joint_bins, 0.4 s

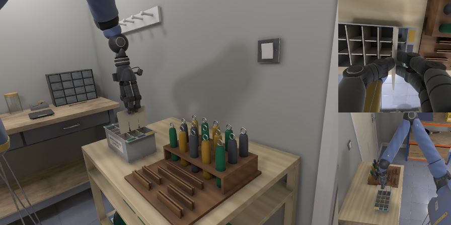R joints -32 135 26 131 -58 17 -101, 564 -375 215, -1 -7 -100, -18 -98 8, 0, tips 0 -9 176, 15 10 178, -15 10 177. Torso joints 709. Base. Camera 67 -1084 432, 68 67 -28, 68 -73 -10

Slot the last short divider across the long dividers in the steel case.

118 128 126 128 133 118 131 0 128 128 128 128 128 128 128 128 128 128 128 128 128
